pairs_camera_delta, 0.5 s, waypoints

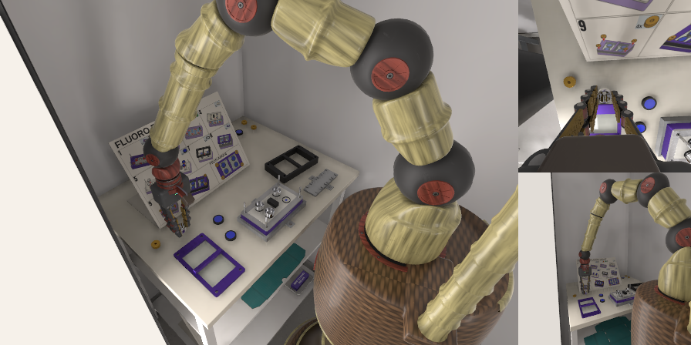R -234 156 925, 0 75 66, 66 -49 56, 28. Base. Camera 775, 0 -75 -66

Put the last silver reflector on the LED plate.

position x=+102 y=-67 z=-13 rotation rx=-0.1 ry=+0.1 rz=-0.1 grip=-10
